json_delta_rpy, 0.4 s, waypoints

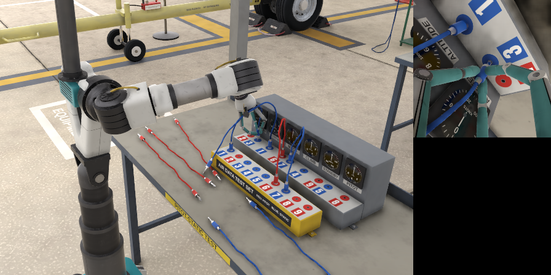R 702 -58 113, 44 -5 -90, -36 91 -22, 10, tips 0 -11 198, 9 6 199, -11 7 199. Base. Camera -408 -1311 1020, 49 72 -49, 83 -56 1

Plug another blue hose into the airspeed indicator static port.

{"arm": {"position": {"x": 0.2, "y": 0.1, "z": -14.5}, "rotation": {"roll": -0.1, "pitch": 0.2, "yaw": 0.0}, "grip": 0.13, "thumb": {"thumb_x": 0.0, "thumb_y": 22.2, "thumb_z": -8.6}, "index": {"index_x": -27.5, "index_y": -16.1, "index_z": -13.5}, "middle": {"middle_x": 28.1, "middle_y": -16.7, "middle_z": -13.9}}, "base": {"forward": -0.1, "left": -0.2, "turn_left": 0.0}}
